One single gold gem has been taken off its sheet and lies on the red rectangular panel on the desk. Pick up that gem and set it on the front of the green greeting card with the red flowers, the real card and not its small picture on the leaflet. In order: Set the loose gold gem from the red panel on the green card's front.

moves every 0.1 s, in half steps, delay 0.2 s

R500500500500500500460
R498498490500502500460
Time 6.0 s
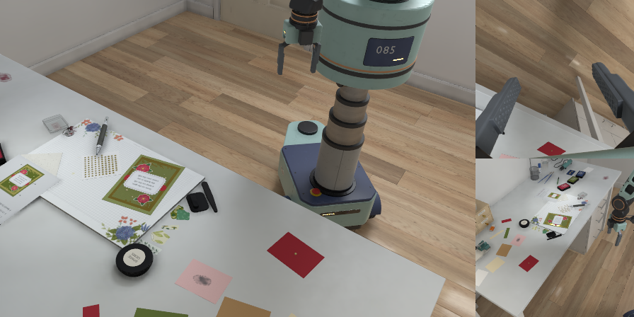C540 R545646516500600500598500518080e571499543

R497496473497504500460
R498494449496508502500
R498492428494510500460
R496490404493514502460
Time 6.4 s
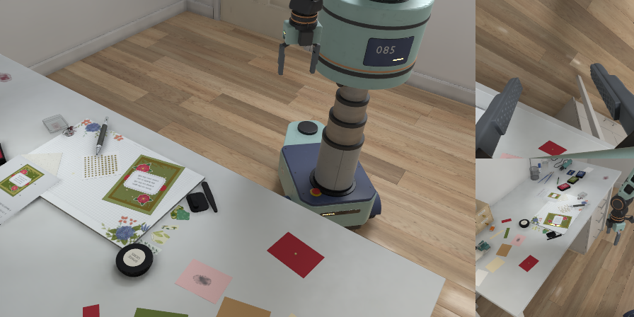C540 R545645514500600499599500516066e571499542

R495490384492516500470
R493488369490520502500
R492488360489520501500
R492486357489522501500
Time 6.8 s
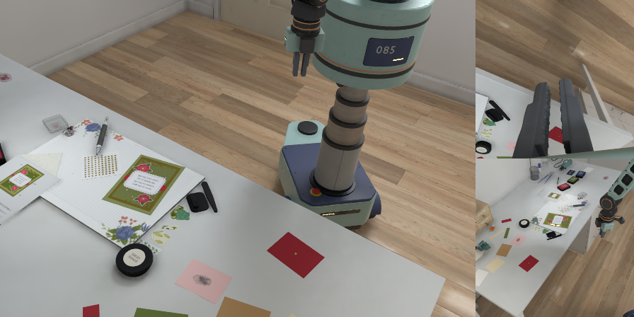C540 R544644498499600496600501508010e574501538

R492486355489522501500
R492486355487522502500
R493486353487522502500
R492486355487520502500
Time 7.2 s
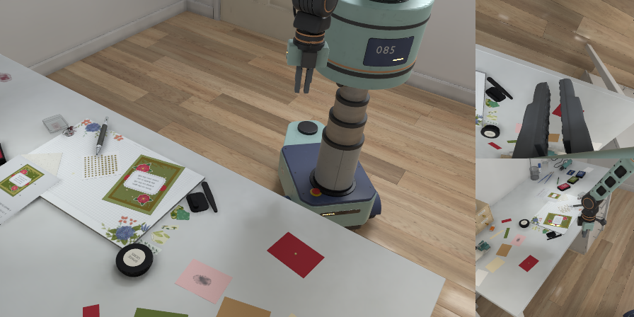C540 R543642474498599490600501496010e577506529

R492486355487520502500
R491486356487520502500
R492486355487522502500
R491486356487522502500
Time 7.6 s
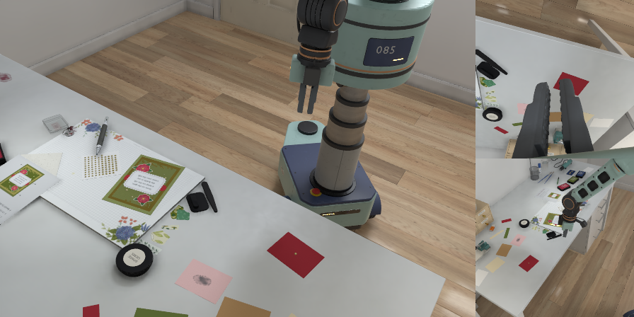C540 R542640450496599484599502484010e581515520

R491486356487522502500
R491486362489520501500
R493486372490520502500
R492488390492514500500
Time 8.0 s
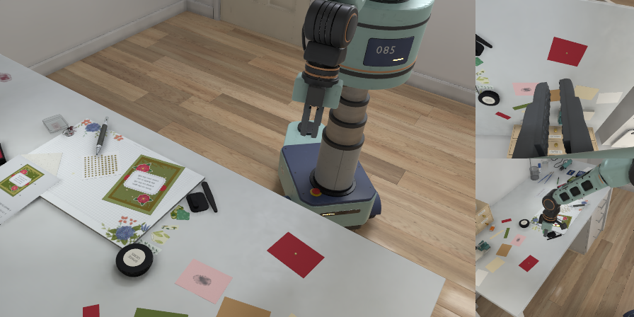C540 R541638426493597478596501471010e584527510

R494492408
R495492431
R496496451
R497496470499500501500
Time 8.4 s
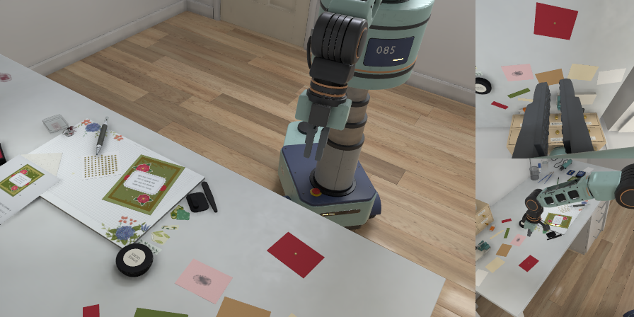C540 R540636408491596475593500464010e585543503

R499498486
hold
hold
hold
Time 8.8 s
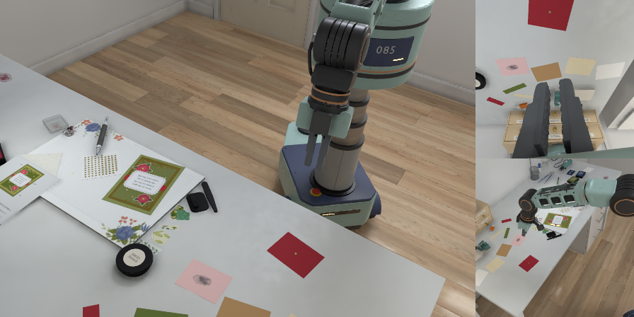C540 R540635402490596475593500464010e583552500

hold
R500504500e504506498
R500516500e504518498
R500530500e503532500
R501544501e500544500
R499554501e500554500
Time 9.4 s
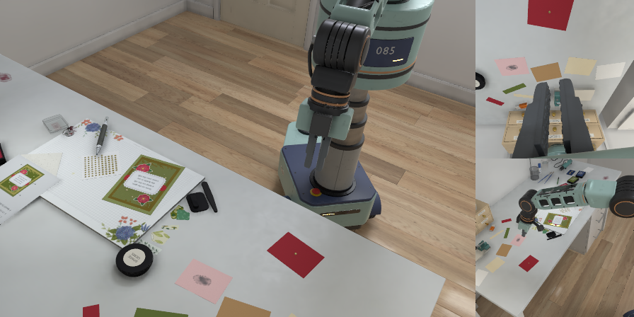C540 R540637402490596475593500464010e584553500

R499564501e499562499
R500566500e499562499
R500558500e500556500
R500552500e500552500
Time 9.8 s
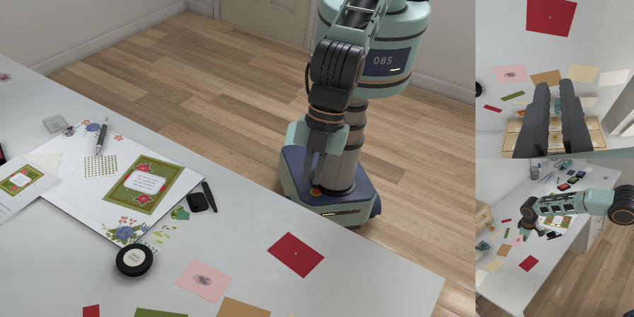C540 R540646402490596475593500464010e584561500

R501548501e500550500
R501552501e500552500
R500554500e500556500
R499554501e500556500
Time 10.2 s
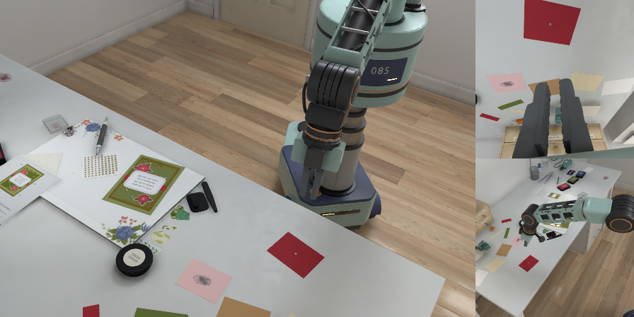C540 R540656402490596475593500464010e584570500

R500556500e500558500
R500556500e500556500
R500552500e500552500
R500546500e500548500
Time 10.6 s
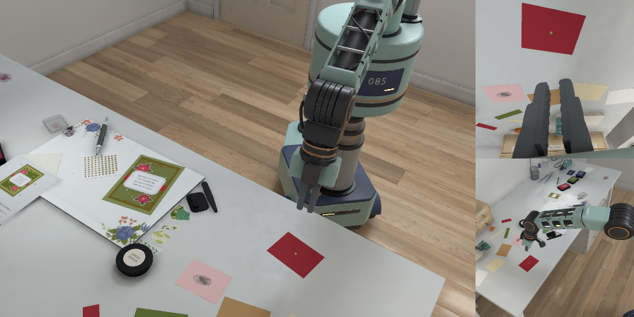C540 R540665402490596475593500464010e584580500

R501546501e500548500
R501552501e500554500
R500556503e500556500
R499556501e500558500
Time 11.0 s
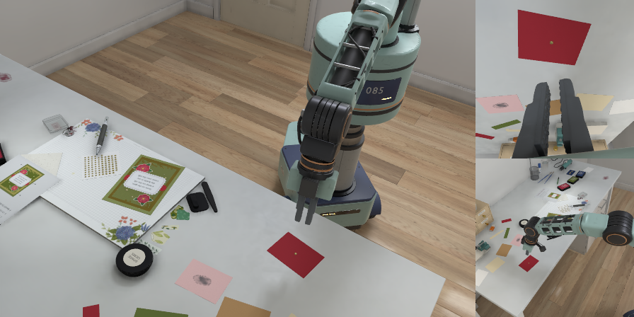C540 R540673402490596475593500464010e584588500

R500554500e500556500
R501544499e501554501
R501534499e501544501
R501520499
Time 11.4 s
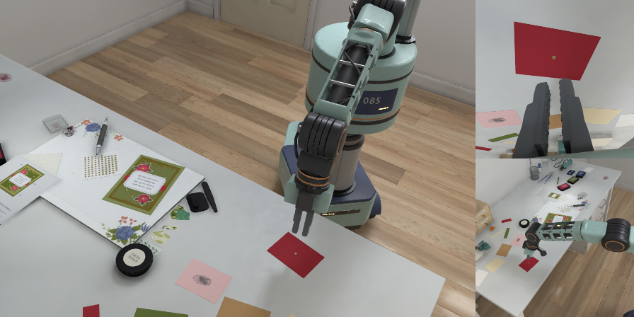C540 R540683403490596475593500464010e584597500

R499508501
hold
hold
hold
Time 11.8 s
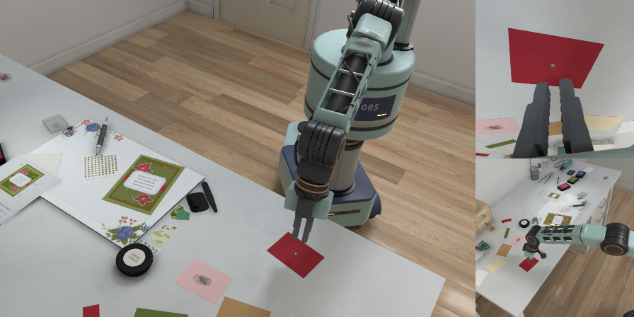C540 R540686402490596475593500464010e584603500

R500502500
hold
R500502500
R498508496
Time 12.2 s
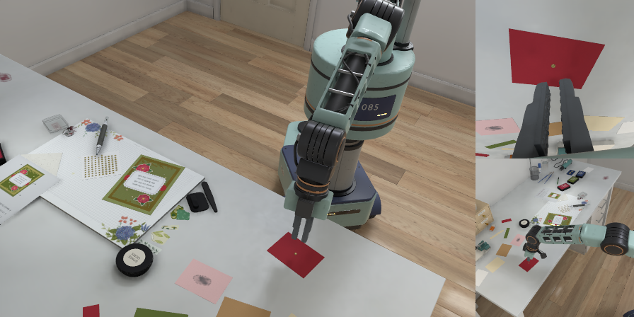C540 R540686402490596475593500464010e584603500

R497518492
R494534486499500501500
R492544485
R494546486
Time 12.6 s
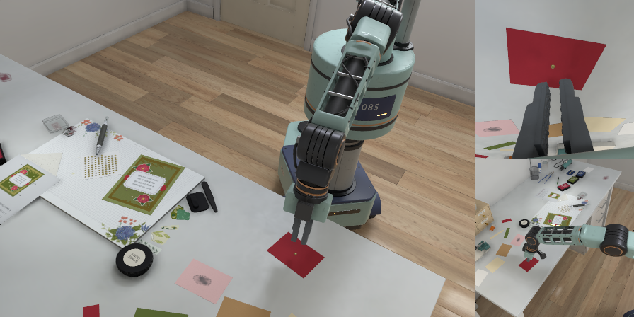C540 R540688401490596475593500464010e584605500

R495542490
R497532494
R498524496
hold
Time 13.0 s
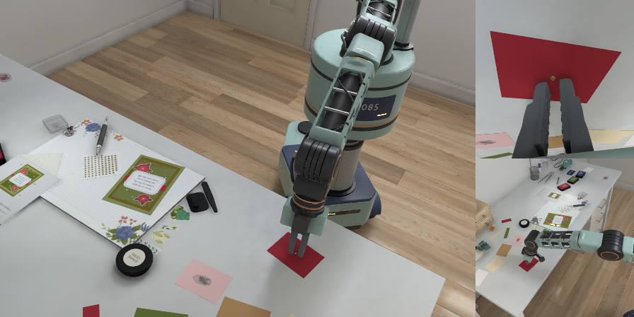C540 R539695399490596474593500464010e582614499

hold
hold
hold
R499506501
R499500501
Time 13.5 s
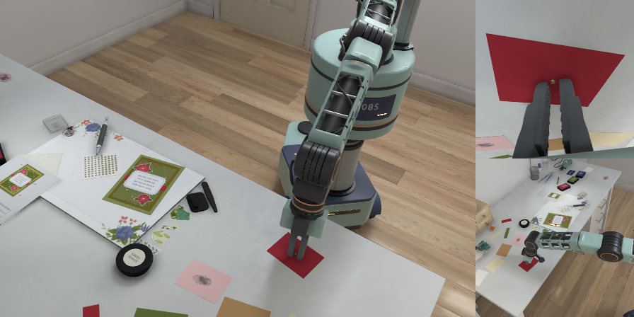C540 R539696399490596474593500464010e581617499

R499498501
hold
R499502499
R499508499
R499510499
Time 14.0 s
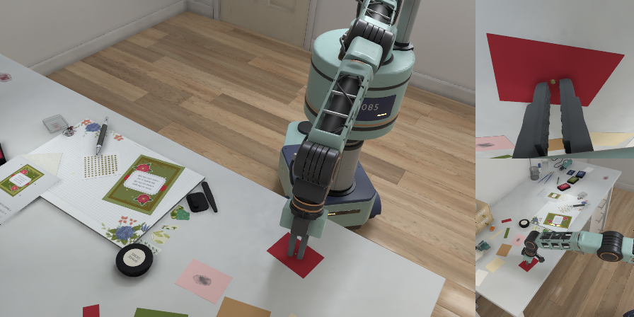C540 R538696399490596474593500464010e581617499

R500514500
hold
hold
R499514501500502500496
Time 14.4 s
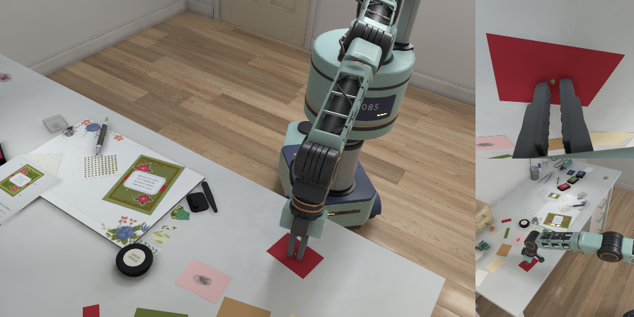C540 R538696399490596474593500464010e581618499

hold
hold
hold
hold
hold
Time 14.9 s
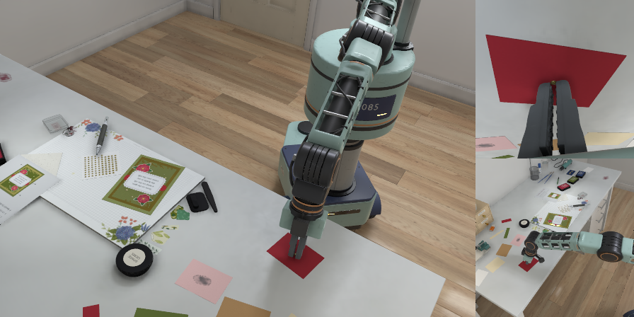C540 R538697399489596474593500463004e581617499

R500508500497500492500
R503506500494500483500
R503504500492500476500
R503500500492500476500
R503490503
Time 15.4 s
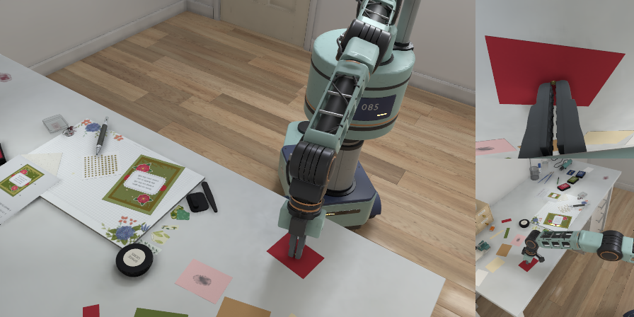C540 R538696399494596472593495463004e580617499

R502480507
R499468513502500504500
R494458516505500515500
R492460517510500522500
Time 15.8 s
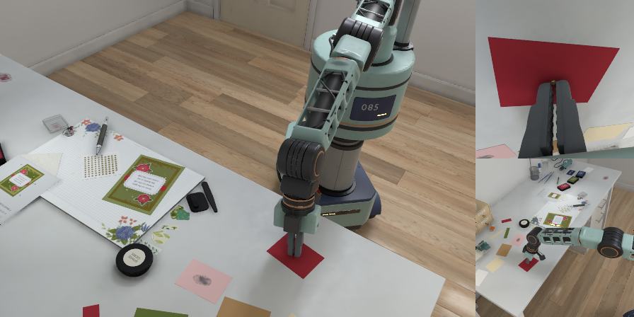C540 R539695399502595469592486464004e576616501

R494464513510500522500
R495476509506500517500
hold
hold
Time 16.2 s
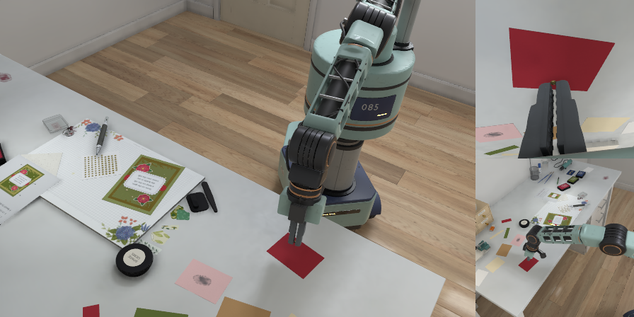C540 R538689401492596473593497463004e581607500

hold
hold
R491492510500502500500
R477486519500504500500
R456478536500508500500
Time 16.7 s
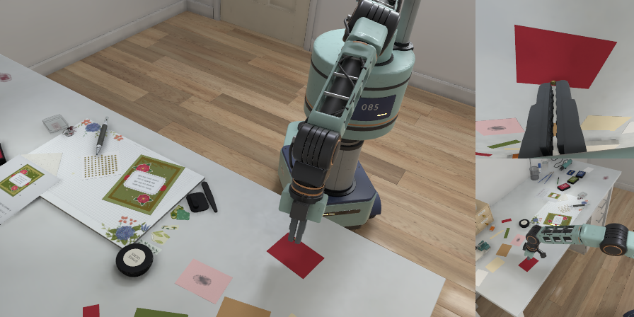C540 R537688402489596474593500463004e582605500

R441474549500512500500
R421474566500516500500
R407474578500520500500
R396482587501522499500
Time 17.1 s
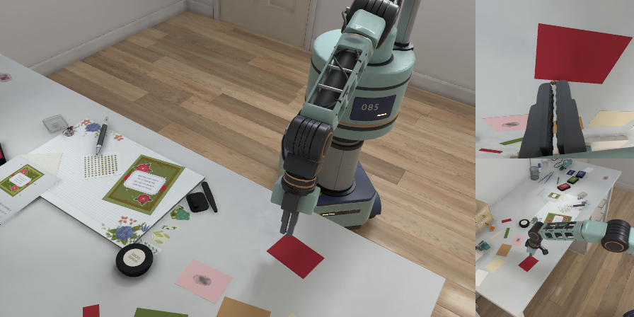C540 R532685406488596474592500460004e580600502

R392488591501522499500
R391494593500522500500
R391498593500522500500
R389498591500522500500
